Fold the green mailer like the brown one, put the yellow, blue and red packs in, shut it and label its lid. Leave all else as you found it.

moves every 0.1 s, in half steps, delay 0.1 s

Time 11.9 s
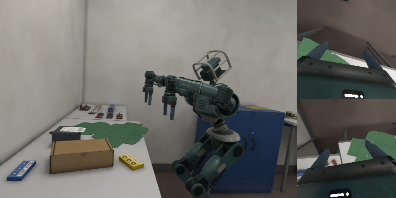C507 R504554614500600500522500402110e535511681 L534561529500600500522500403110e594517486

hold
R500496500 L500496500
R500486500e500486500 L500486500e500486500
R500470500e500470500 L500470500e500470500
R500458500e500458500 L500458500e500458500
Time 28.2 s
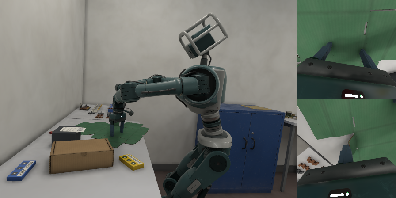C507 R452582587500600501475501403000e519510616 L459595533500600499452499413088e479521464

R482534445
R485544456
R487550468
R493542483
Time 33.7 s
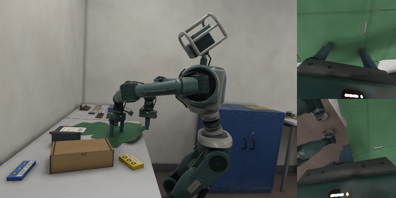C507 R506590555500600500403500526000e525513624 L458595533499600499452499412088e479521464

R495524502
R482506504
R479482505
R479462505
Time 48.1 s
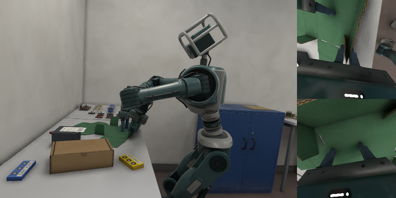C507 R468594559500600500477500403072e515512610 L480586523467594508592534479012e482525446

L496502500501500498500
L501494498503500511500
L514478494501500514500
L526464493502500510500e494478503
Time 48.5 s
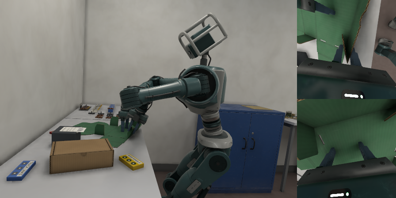C507 R468594559500600500477500403072e516512610 L481585522466594508591535479023e482525445

Re498508495 L533458493502500508500e494478503
L529458488501500503540
L499450484495500484540
L463446480489500465540
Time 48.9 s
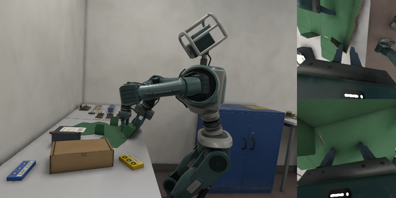C507 R468594559500600500477500403072e515512610 L488576520462592509590539479027e481521446

L425462488489500456540
L402488500489500456540
L388504511492500464540
L386510519495500475540
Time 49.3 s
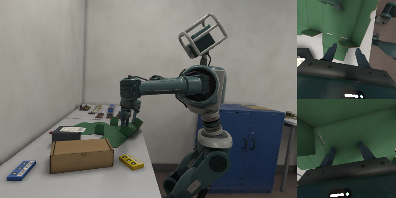C507 R468594559500600500477500403072e515512610 L472569518492600502597508478063e481514442

L383516524498500487536
L383522529
L389530525
L400534517
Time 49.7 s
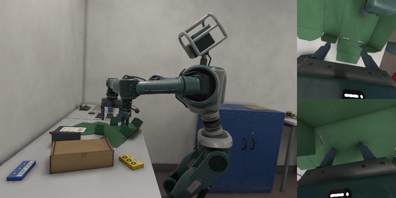C507 R468594559500600500477500403072e515511610 L448572523501600500598499478099e479515453

L434526508
L470514505
hold
hold
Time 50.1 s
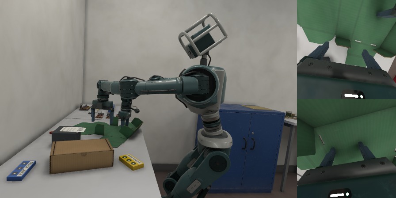C507 R468594559500600500477500403072e515511610 L437576524501600500597499478104e478516462

hold
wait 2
L496506500
hold
hold
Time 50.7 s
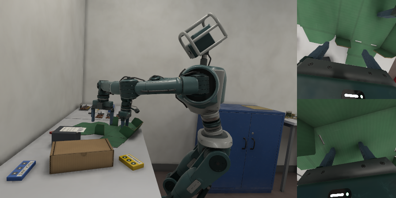C507 R468594559500600500477500403072e515511610 L437576524500600500597500478104e478516462

L497504501
hold
L497510501
L496534498500502500500
L496562498
L496576498500502500500
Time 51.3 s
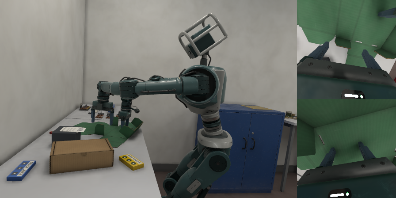C507 R468594559500600500477500403072e515512610 L437578524500600500597500477104e479517462

L496570498
L506544497
L516516495
L516488495500502496500
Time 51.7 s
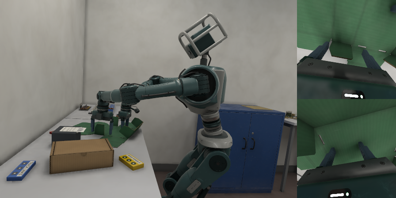C507 R468594559500600500477500403072e515511610 L438591523500600500597500476104e480524462

L516474495498500490500
L520468497496500486500
L522470496496500486500
L525472495497502485500
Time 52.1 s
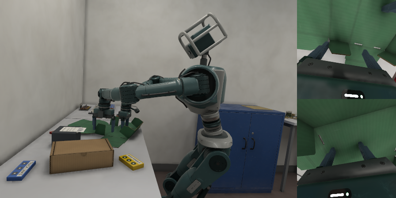C507 R468594559500600500478500403072e515511610 L441586522503600500597497477105e479521460

L529472493495502484500
L533476493493502483500
L539482491494500481500
L541488490495500484500
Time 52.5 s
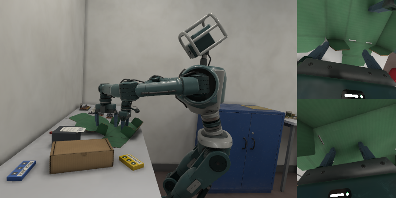C507 R468594559500600500478500402072e515511610 L446579521510599498597489476105e479518459

L542494488496502486500
L545502488498502487500
L545508488498500487500
L545516488496500486500
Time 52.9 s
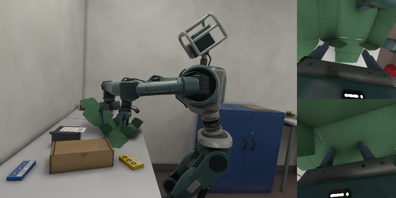C507 R468594559500600500478500402072e515512610 L453575519516599497596484476105e479517455

L541522488
L528522490495500488500
hold
L505520496
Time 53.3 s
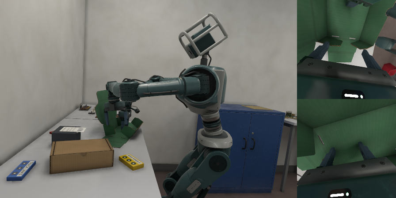C507 R468594559500600500478500402072e515512610 L461575518519598496595481476104e480518451

L502520496498500492500
hold
hold
L508522498496496498504
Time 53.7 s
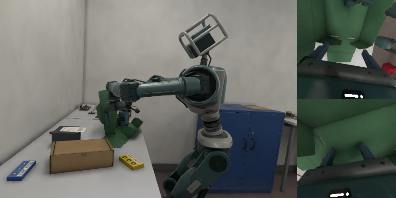C507 R468594559500600500478500402072e515512610 L461575518519598496595480476103e480518451

L516524495500494504500
L521526495501492507500
L516524495501492507478
L504522497500494504500
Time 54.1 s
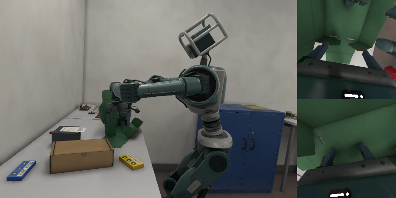C507 R468594559500600500478500402072e515512610 L464576518512599498597487479107e480519448

L488522501499498502460
L485524503500500504460
L489524503499500506500
L495524502499500506500
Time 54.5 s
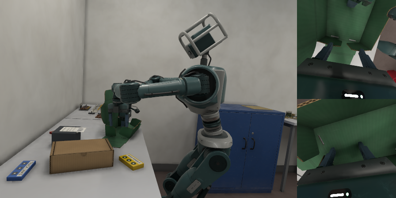C507 R468594559500600500478500402072e515512610 L463577518507600499598493481078e481519447

L496524503501500507500
L495522504501500507500
R500528504500502500460 L495522504502500505500
R502504508500502500460 L496522503501500503500
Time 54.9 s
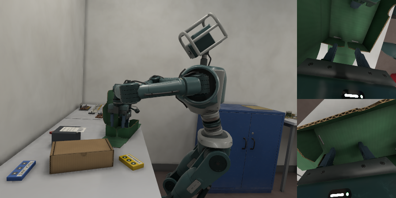C507 R468594559500600500478500402072e515512610 L461579518501600500598499481055e481519447

R505476516498502499460
R505440525500502500460
R505418530500500500460
R506420540500500500461
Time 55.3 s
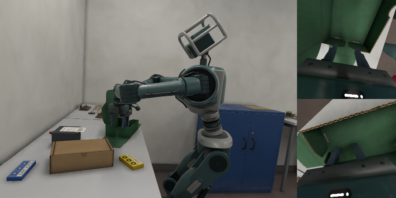C507 R469588562500600500477500403039e517508613 L461579519499600501598501481055e481519446

R509430555
R514452584
R519478610
R521506619501498498500
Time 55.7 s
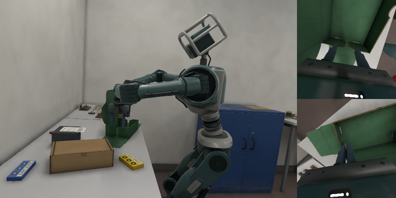C507 R472572574499600500477500403003e525500624 L461579519499600501598501481055e481519446

R520524617500496500500e561506555
R519536610500494500500
R517536600501494498500
R511526565
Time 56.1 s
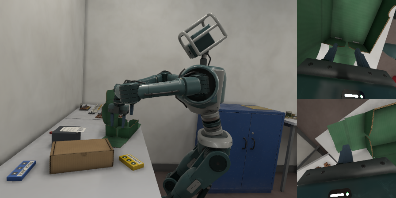C507 R476576598499600500480500402000e538501636 L461579519499600501598502481055e481519446

R504512527
hold
R497502501
hold
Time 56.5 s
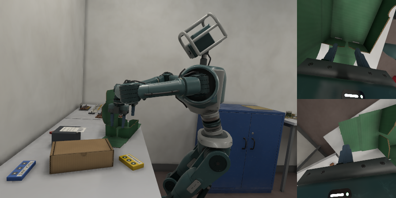C507 R478579607500600500481500402000e542503639 L461579519499600501598502481055e481519446

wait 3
R498502499
hold
R498502499
hold
hold
R502530513
R508556527
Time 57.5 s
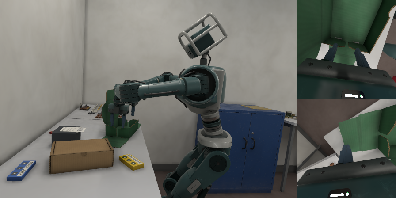C507 R478579607500600500481500402000e542503639 L461579519499600501598502481055e481519446

R511568535
R508562532
R506552519
R501536503
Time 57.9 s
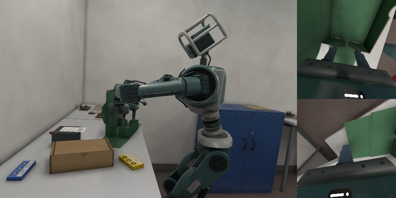C507 R480591613500600500481500402000e544508640 L461579519499600501598502481055e481519446

R495518488
R492508480
R493504478
R495498484
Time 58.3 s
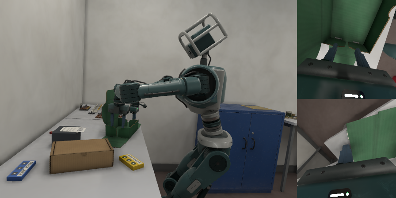C507 R481594613500600501481501402000e543510640 L461579519499600501598502481055e481519446

R497480485e500484500 Le500508504
R494462481
R493454476
R492456473
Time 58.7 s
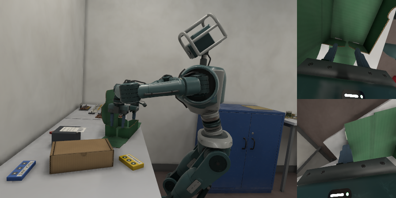C507 R480591611500600501481501402000e543507640 L461579519499600501598502481055e481519446

R490462463
R492470464
R498486492
R503508524
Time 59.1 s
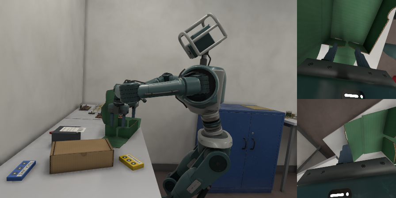C507 R479582606500600501481501402000e542504639 L461579519499600501598502481055e481519446

R506530540
R505544537
R502550522
R498550504
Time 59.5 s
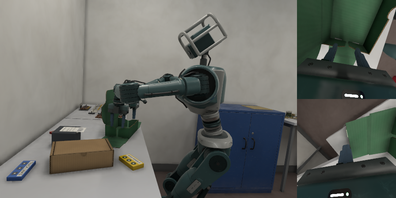C507 R481587612500600500481500402000e544506641 L461579519499600501598502481055e481519446

R495532488
R495510479
R495484479
R494466481e496478500
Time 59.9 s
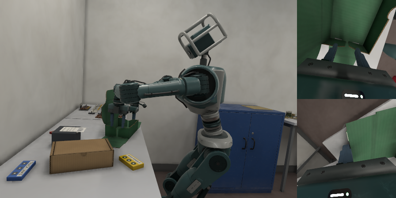C507 R480593611500600500481500402000e543509640 L461579519499600501598501481055e481519446

R493460476
R494462469
R492468464
R492476460498500499516
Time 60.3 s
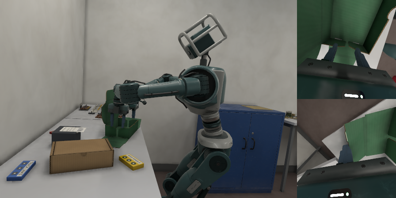C507 R480586607500600501481501402000e542505639 L461579519499600501598501481055e481519446

R489494456
R489510456495498502536
R494506469472502506500
R498492483446506508525
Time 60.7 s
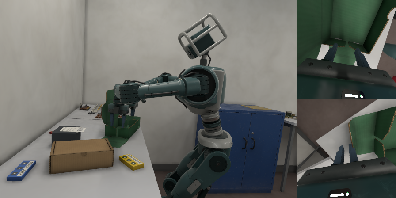C507 R478583599499600499481499402021e538505637 L461579519499600501598501481055e481519446

R498484483434506510500
R493484471434502513511
R488484455451498512500
R486484445466494509500e503516499
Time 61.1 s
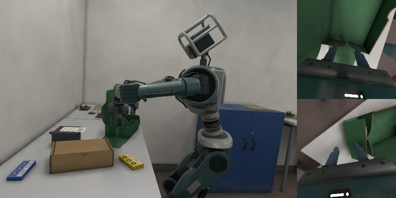C507 R477581594492590458480457412049e549512643 L461579519499600501598501481055e481519446

R484488435481494506500
R485494433
R486500432504498500500
R487504434513500498504
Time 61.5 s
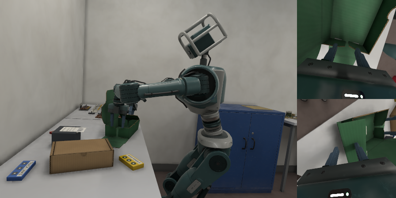C507 R475577582489582443485442420050e547514642 L461579519499600501598501481055e481519446

R489510449532500492500
R491514466549500489500
R495518484550500490497e432454448
R497524494546500490500e443464449
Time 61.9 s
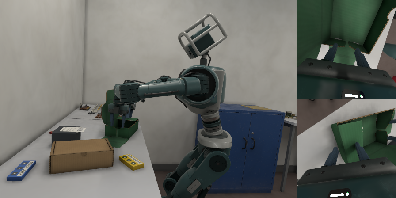C507 R473579571493592462483461410054e535509634 L461579519499600501598501481055e481519446

R498530499546500490500e440474439
R496534498547500493500
R496532500531500501500
R495530504515500515489
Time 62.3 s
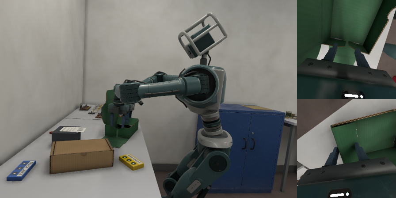C507 R472584570498600495482495402051e523503622 L461579519499600501598501481055e481519446

R493530510508500532500
R490524511509500543490
R489512512511500549490
R488502514510500550484
